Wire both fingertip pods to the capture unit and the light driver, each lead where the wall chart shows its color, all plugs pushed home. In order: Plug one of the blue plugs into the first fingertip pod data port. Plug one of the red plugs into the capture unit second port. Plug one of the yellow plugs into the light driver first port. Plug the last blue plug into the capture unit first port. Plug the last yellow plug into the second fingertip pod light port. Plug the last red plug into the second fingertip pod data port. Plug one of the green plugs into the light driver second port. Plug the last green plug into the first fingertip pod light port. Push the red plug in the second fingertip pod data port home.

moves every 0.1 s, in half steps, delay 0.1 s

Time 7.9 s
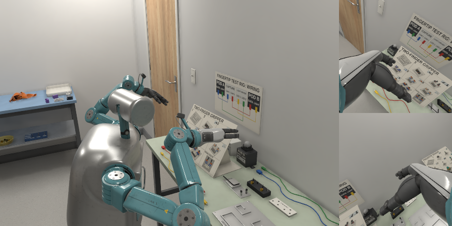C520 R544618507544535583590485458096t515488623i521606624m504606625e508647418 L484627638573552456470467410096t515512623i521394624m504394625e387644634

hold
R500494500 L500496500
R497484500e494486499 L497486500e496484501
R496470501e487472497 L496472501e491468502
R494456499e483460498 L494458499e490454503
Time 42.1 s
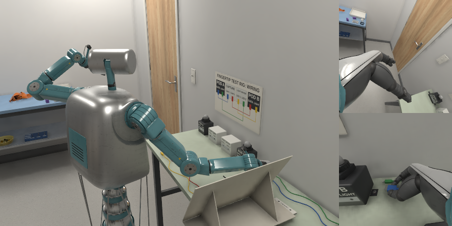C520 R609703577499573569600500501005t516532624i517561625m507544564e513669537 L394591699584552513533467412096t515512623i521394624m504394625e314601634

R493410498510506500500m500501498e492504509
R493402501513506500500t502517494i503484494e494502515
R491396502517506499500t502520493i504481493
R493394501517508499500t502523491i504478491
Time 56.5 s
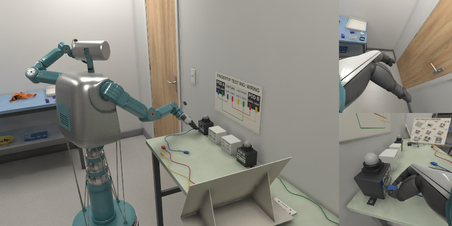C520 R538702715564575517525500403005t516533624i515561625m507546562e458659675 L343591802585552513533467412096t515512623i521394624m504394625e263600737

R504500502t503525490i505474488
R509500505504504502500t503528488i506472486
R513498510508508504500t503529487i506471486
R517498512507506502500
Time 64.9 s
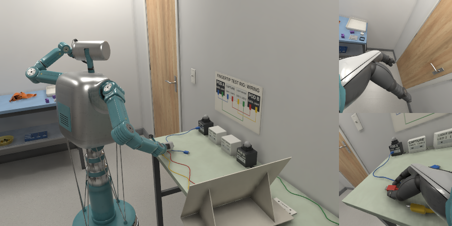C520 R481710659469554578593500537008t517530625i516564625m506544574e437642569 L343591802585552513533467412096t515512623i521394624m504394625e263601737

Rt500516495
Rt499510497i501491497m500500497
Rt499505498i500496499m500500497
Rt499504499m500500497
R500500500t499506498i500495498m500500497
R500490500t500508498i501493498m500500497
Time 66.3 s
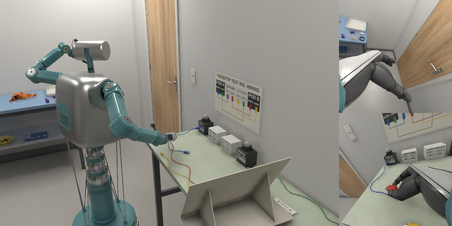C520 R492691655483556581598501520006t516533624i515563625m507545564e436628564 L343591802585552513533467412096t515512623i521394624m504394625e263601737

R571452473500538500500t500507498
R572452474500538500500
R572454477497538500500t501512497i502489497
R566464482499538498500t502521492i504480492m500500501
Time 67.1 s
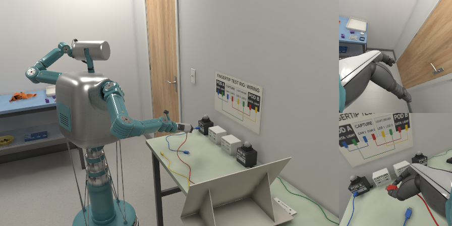C520 R522677648529557577593501464004t516534624i516561625m507545564e438639568 L343591802584552513533467412096t515512623i521394624m504394625e263600737

R537530526500538497500t503529487i505471486e526582556
R539530528499538498500t503527488i505473488
R539530528500538500500t502520492i504480492
R539530528502538499500t501514495i503485495m500501499
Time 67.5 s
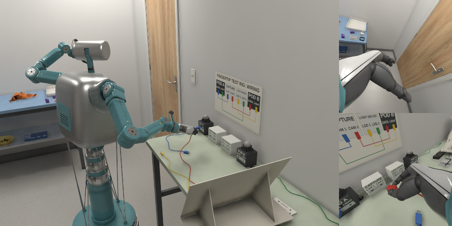C520 R531684654550556565579500439004t516534624i515561625m507545563e443657582 L343591802584552513533467412096t515512623i521394624m504394625e263600737

R537530529502538499500
R538530531502536499500
R540532529502536499500t501513496i501486495m500500501e522550599
R539532528500536500500e523538600
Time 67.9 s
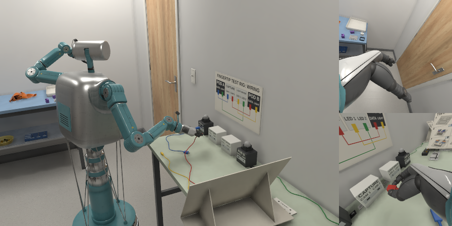C520 R540690659567555550560500420005t516533624i517562625m507546562e447671603 L343591802584552513534467412096t515512623i521394624m504394625e263600737

R539532528500534500500t502517495i502483494e522528599
R537534526502526499500t501515495i502485495e522516586
R535534523502518499500e520508569
R528532516500510500500t502519493i503482493e517502548
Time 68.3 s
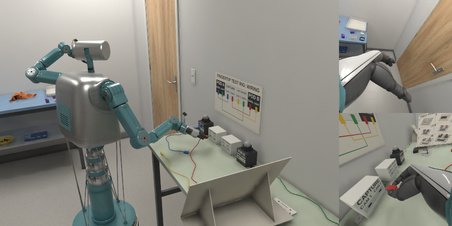C520 R549698664577554534540500409005t516533624i515562625m507546563e452675621 L343591803584552513533467412096t515512623i521394624m504394625e263600737

R522526511t502522492i504479492e513498528
R512516505t502520493i504480493
R506506501500500500500t501513496i502486496m500500499
hold
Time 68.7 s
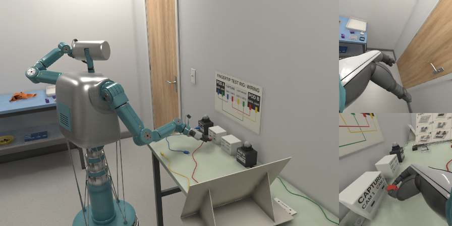C520 R553702666578555532538500407005t516534624i517562625m507546563e454674625 L343591802584552513533467412096t515512623i521394624m504394625e263600737

R500500500
Ri502486495
hold
R501500502500502500500
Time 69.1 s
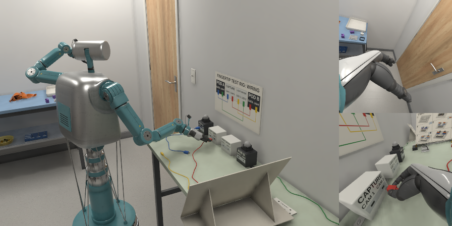C520 R553702666578554532538500407005t516533624i515562625m507546562e454674625 L343591802584552513533467412096t515512623i521394624m504394625e263600737

R504500502498506501500
R507498505498512504500
R508498506498512504500
R509498505500508503500
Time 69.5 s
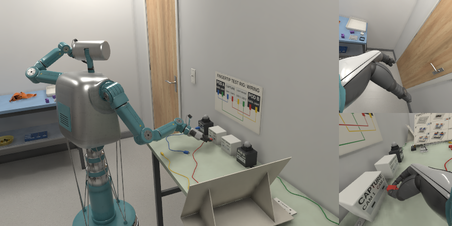C520 R554702667578556527532500405005t516533624i516562625m507546562e456674630 L343591802584552513533467412096t515512623i521394624m504394625e263600737

R507500502
R507498502500502500500
R508500504
R508500504
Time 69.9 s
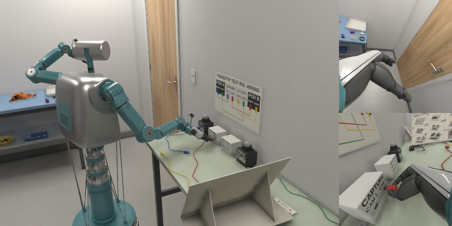C520 R556702667579557524529500404005t516533624i516562625m507546562e457673632 L343591802584552513533467412096t515512623i521394624m504394625e263600737

hold
Rt503517495i503483494m500500501
Rt503520493i503480492
Rt503523491i504477490
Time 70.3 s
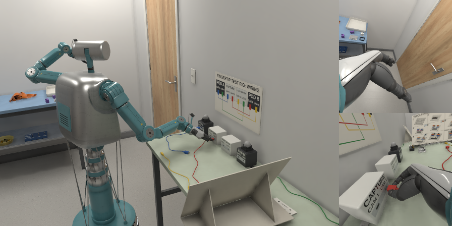C520 R556702667579557524529500404005t516533624i516562625m507545562e457673633 L343591802585552513533467412096t515512623i521394624m504394625e263600737

R504500502t504527489i505473488
R509500505504506502500t504530487i506471486
R513498510508510504500
R517498512
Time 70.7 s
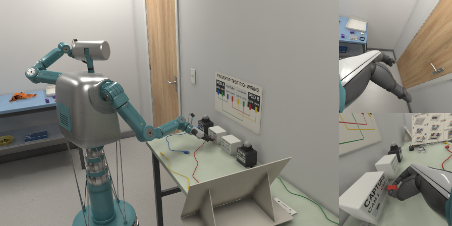C520 R557702668579557523526502404004t516534624i515561625m507545563e458673635 L343591802585552513533467412096t515512623i521394624m504394625e263600737

R520500512
hold
hold
R505500503
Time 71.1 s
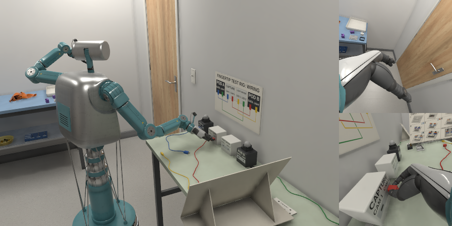C520 R558702668579557522524504403004t514535624i515562625m507545563e459672637 L343591802585552513533467412096t515512623i521394624m504394625e263600737

R503500500
R501500502
hold
hold
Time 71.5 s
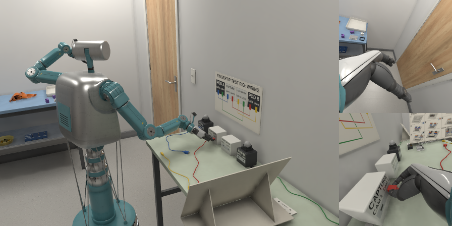C520 R558702668579557523525504403004t515534624i515562625m507545563e459672636 L343591802584552513533467412096t515512623i521394624m504394625e263600737

R501500502t507528487i506470486
Rt505522491i504477490
Rt501508498i501492498
Rt499500500i500501500
Rt500499500i500501500
Rt500498500i500501500
Rt500498500i500501500
Rt500493500i500505500m500499502
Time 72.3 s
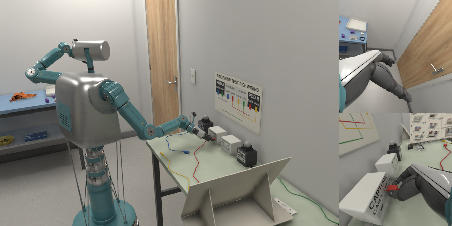C520 R558702668579557523525504403008t514532624i515565625m507546563e459672636 L343591802584552513533467412096t515512623i521394624m504394625e263600737

Rt501491500i500509500m500498506
Ri500507500m500499504
Ri500502500m499499507
R497498500t501500500i500497500m499500506
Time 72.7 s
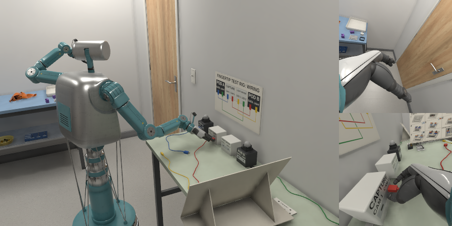C520 R558702668579557523525504403019t515524624i515572625m507544568e459672636 L343591802584552513533467412096t515512623i521394624m504394625e263600737

R492490496t500501500
R484480493
R473470486500496500500m500500502
R465464480502488499500
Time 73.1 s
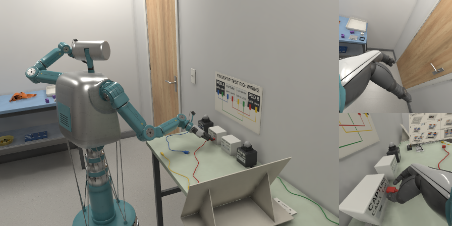C520 R555698667579557524526504404017t515524624i515570626m506543573e456674633 L343591803584552513533467412096t515512623i521394624m504394625e263600737

R456468472502480499500e471508418
R453476468502472499500e468500402
R454484466500466497500e463492396
R454490466500464497500e462482394
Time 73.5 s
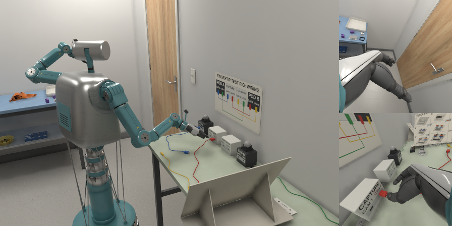C520 R545692661573556539545504411017t515524624i515569626m506543574e449674613 L343591802585552513533467412096t515512623i521394624m504394625e263600737

R455496467502464499500e463472396
R456500469502464499500e466462399
R457502470502464499500e468452405
R457502470502464499500e467444410
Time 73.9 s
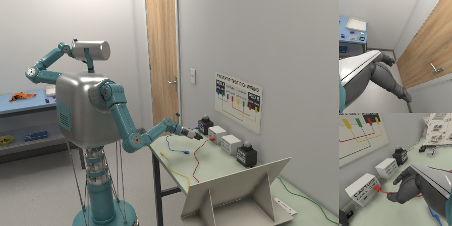C520 R534692655560555558567504426017t515524624i515569626m506543574e441666591 L343591802585552513533467412096t515512623i521394624m504394625e263601737

R457502470503464497500e467440419
R457502470503464497500
R459502469502464499500
R459502469502464499500
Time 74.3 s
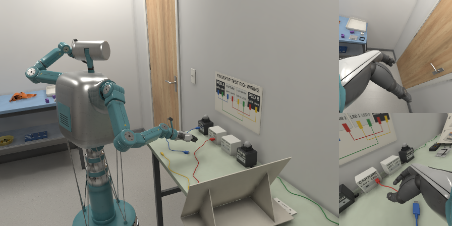C520 R524692649543553573584504447017t515524624i515569626m506543574e434653576 L343591802585552513533467412096t515512623i521394624m504394625e263601737

R460502471500464497500
R459504472500464497500
R459502472502462499500
R459502472503464497500
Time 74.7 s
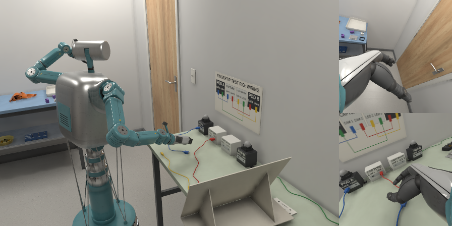C520 R514693643522552582596503472017t515524624i515569626m506543574e429642567 L343591802585552513533467412096t515512623i521394624m504394625e263601737

R459502472503464497500
R459502472502464499500
R460502473502462499500
R458502475502462499500
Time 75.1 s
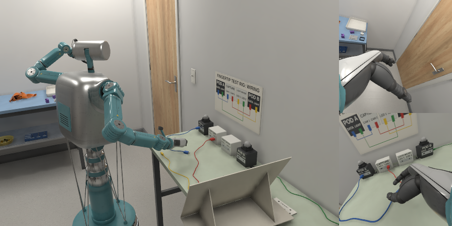C520 R504693638500551586600502499017t515524624i515569626m506543574e427634564 L343591802585552513533467412096t515512623i521394624m504394625e263601737

R458502475502464499500e498484494
R458504475502464499500
R460506473502466499500
R460508473502468499500e498504501
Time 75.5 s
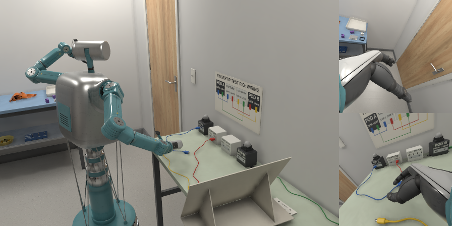C520 R495694632478551583597501525017t515524624i515569626m506543574e428631563 L343591802585552513533467412096t515512623i521394624m504394625e263601737

R460518476502476499500e490516503
R462528479503484500500
R469530484
R480526488500498500500
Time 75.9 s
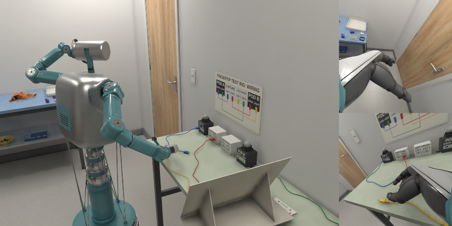C520 R486699627468549581593500537017t515524624i515569626m506543574e425634564 L343591802584552513533467412096t515512623i521394624m504394625e263601737

R488518492
R495508497
hold
R500502500
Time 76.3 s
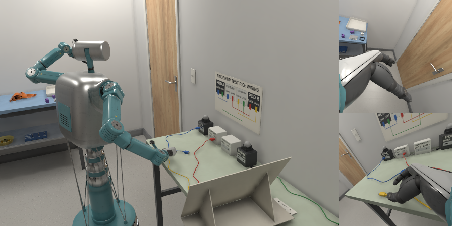C520 R484701626468550581593500537017t515524624i515569626m506543574e424635564 L343591802584552513533467412096t515512623i521394624m504394625e263601737

hold
hold
R496508514
R489516527t500502500i500497500
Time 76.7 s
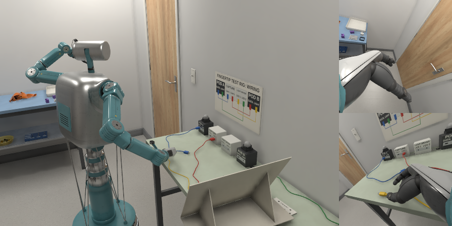C520 R484702627468550581593500537017t515524624i515569626m506543574e424636564 L343591802584552513533467412096t515512623i521394624m504394625e263601737

R483526540i500497499
R481530547t501511498i501487497m500500498
R485528541500498500500t500503500i500498500m500500501
R487522529t501506499i501494499m500500499
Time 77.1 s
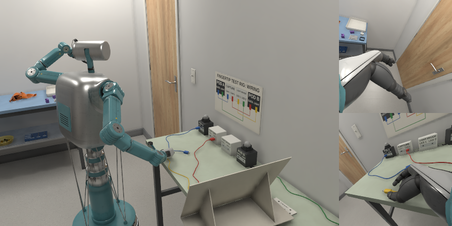C520 R481708636467550581593500538006t516531623i516561624m506543573e424641566 L343591803584552513533467412096t515512623i521394624m504394625e263601737

R493514516t499497501i499504501m500500501
R496506508t500503499i500496499
Rt499497501i499504501
R500502500t499497501
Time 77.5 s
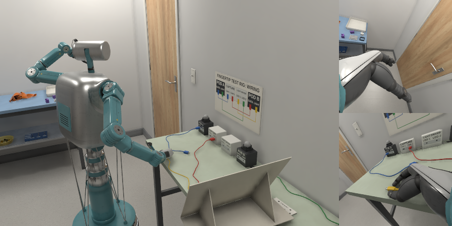C520 R479710638467550580592500538006t516531623i516562624m506543574e424642567 L343591802584552513533467412096t515512623i521394624m504394625e263601737

Rt499499501i500501501
Rt499503501i500497501
Rt499504500
Rt499503500i500497500
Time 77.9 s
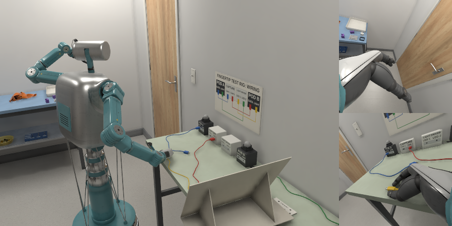C520 R480710638467550580593500538006t516532625i516562626m506543574e424642567 L343591802585552513533467412096t515512623i521394624m504394625e263601737

Rt500512496i502487496m500500499
Rt501522492i503478491m500500497
Rt501520493i503481492
Rt500511496i502489496m500500497
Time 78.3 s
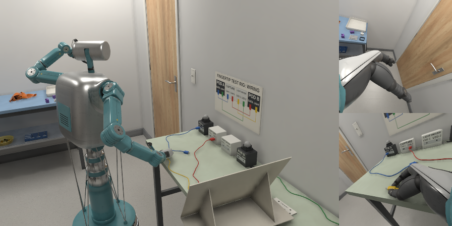C520 R480710638467550580592500538000t516536624i516558625m506543571e424642567 L343591803584552513533467412096t515512623i521394624m504394625e263601737

Rt500513496i502488496m500500497
Rt500512496m500500497
Rm500500497
R500500500t500511496i502489496m500500497
R500490500t500510497i502490497m500500497
R500476500t499508498i501492498m500500497
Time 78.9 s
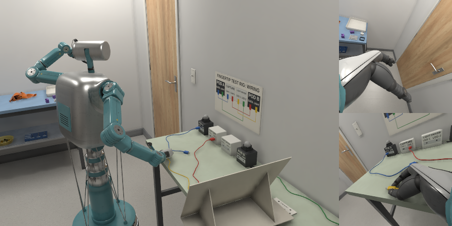C520 R480709638467550580593500538001t516535624i516558625m506544567e424642567 L343591802584552513533467412096t515512623i521394624m504394625e263601737

R504458499500502500500t500504499i501496499m500500497
R510444500500506500500t500503500i500497499m500501499
R526442497500512500500t500502500m500501501
R543446496500520500500i500497499m500500502e491478492
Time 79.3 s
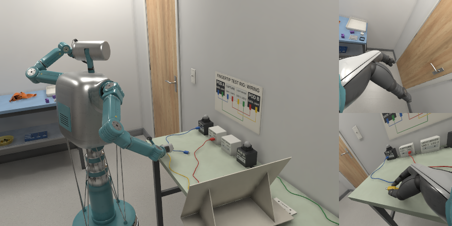C520 R482699638471550581594500533002t515534625i516559625m506544565e424634563 L343591802585552513533467412096t515512623i521394624m504394625e263601737

R561452496500530500500t501503499m500500503e493486495
R573460494500536500500
R577462493500538500500
R579462492502538499500t501505498i501496498m500500501
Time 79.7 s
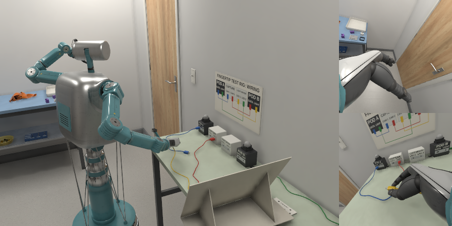C520 R498689637492551586600500510002t516534624i516559625m506544567e424631562 L343591803584552513533467412096t515512623i521394624m504394625e263601737

R579462495502538499500t501512496i502489496
R577464496500538500500t502519493i503482493m500500499
R573472497500538500500t502521492i503479492m500500497
R568484498500538500500t502524490i504477490
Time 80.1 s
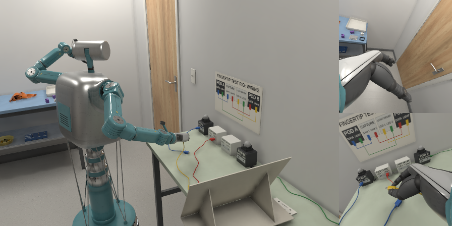C520 R516682636516550585598500482000t516536624i516558625m507544567e429630563 L343591803584552513533467412096t515512623i521394624m504394625e263600737

R559498503500538500500t503526488i505475487m500500497e517542517
R553512505500538500500t504529486i506472485m500501498e512564527
R549522509500538500500m500501498e514568533
R549524509500538500500
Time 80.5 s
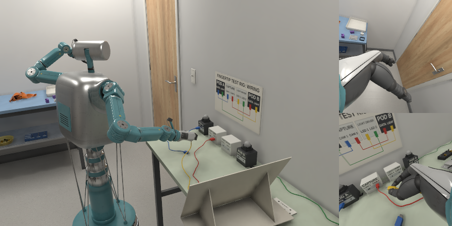C520 R529684636539550577589500455000t516536624i516558625m507545564e433641568 L343591802584552513533467412096t515512623i521394624m504394625e263600737

R550524508500538500500i506472486
R548524507500538500500
R549522509499538498500
R549522509499538498500e532562564
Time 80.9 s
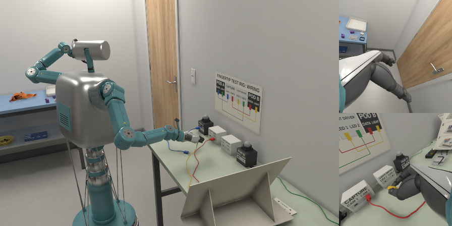C520 R541689637559550563573500432000t517537623i516558625m507545563e438656579 L343591802584552513533467412096t515512623i521394624m504394625e263600737

R550522511500538500500t502525489i505474488
R550524511498538501500t503528487i506472486
R549524512498536501500t502525489i505474488
R547524510500534500500t503528487i506471485
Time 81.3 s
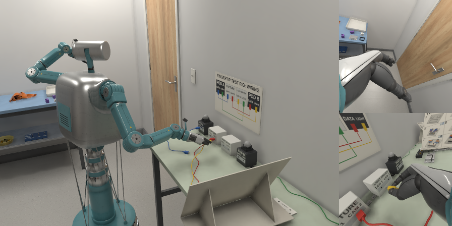C520 R552694639574550544551500414000t516537623i516558625m507545563e446667596 L343591802584552513533467412096t515512623i521394624m504394625e263601737

R546528512500528500500
R541532513500520500500e533512566
R531530513
R523524509
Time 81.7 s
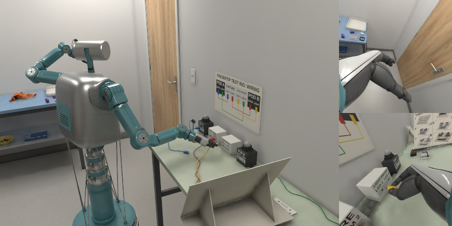C520 R561700641580550533538500407000t516537623i516558625m507545563e453671610 L343591803584552513533467412096t515512623i521394624m504394625e263600737

R512516505t503525489i505474487
R507506502t502518493i504481492m500500499
Rt501511496i502487495
R500500500
